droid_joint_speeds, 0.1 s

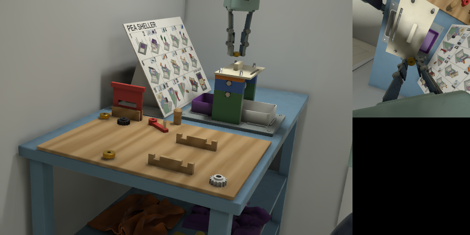R joints 55 33 29 84 -17 67 -152, 472 -321 1063, 0 -1 -100, 78 62 -1, 26. Torso joints 390. Base. Camera 116 995 1262, 36 -88 -31, -91 -40 6

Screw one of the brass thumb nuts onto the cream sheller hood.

[-0.01, 0.03, -0.01, 0.04, -0.02, -0.07, 0.01, 1.00, 0.000, 0.000, 0.000, 0.00]
